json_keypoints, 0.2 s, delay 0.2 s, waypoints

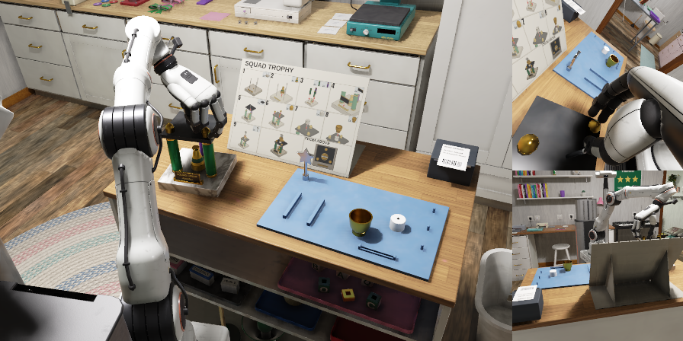R 622 50 975, 0 0 -100, -26 -96 0, 35, tips 20 38 176, 34 94 178, 9 95 178, -14 57 85, -31 58 77. Base. Camera -438 -347 1650, 78 19 -59, 20 -98 -5
{"arm": {"points": [621.8, 50.1, 1095.1, 629.6, 76.4, 975.1, 615.1, 23.4, 975.1], "thumb": [19.9, 38.5, 176.4], "index": [34.3, 94.2, 177.8], "middle": [8.8, 95.2, 178.1], "ring": [-14.0, 57.3, 84.8], "little": [-31.3, 58.3, 76.6]}, "base": [0.0, 0.0, 0.000]}

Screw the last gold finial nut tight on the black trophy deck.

{"arm": {"points": [621.5, 49.3, 1103.2, 628.6, 75.8, 983.1, 614.8, 22.3, 983.2], "thumb": [20.9, 38.5, 176.4], "index": [33.5, 95.2, 177.8], "middle": [8.8, 95.1, 177.5], "ring": [-14.3, 57.3, 90.5], "little": [-29.9, 55.0, 82.8]}, "base": [-0.6, -0.1, 0.000]}
